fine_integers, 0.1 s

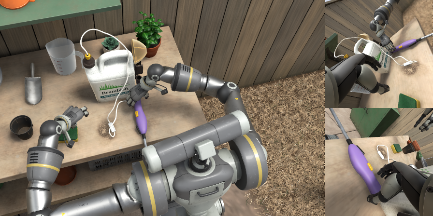R 603 80 59, 16 -10 -98, -28 95 -14, 60, tips 13 3 104, 18 76 105, 4 76 105, -11 77 102, -22 75 92. L 510 350 184, 30 -8 -95, -54 81 -24, 50, tips 12 -8 105, 20 -71 105, 5 -70 106, -8 -34 55, -18 -33 50. Camera -242 321 1556, 46 -19 -87, -29 -96 6
60296,7983,5893,-4362,29561,-1795,6022,1289,295,10411,1799,7563,10523,360,7591,10484,-1055,7658,10180,-2203,7510,9154,51048,35020,18382,-8698,27311,-2443,4976,1228,-806,10474,2010,-7052,10540,490,-7032,10553,-824,-3392,5521,-1833,-3271,4979

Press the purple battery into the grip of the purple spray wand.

60014,8012,6793,-4361,29566,-1792,6011,1300,282,10409,1805,7579,10522,342,7674,10458,-1066,7689,10234,-2276,7860,8997,51024,35026,18394,-8699,27307,-2439,4965,1231,-786,10473,2008,-7070,10541,483,-7000,10554,-825,-3394,5534,-1812,-3273,4924
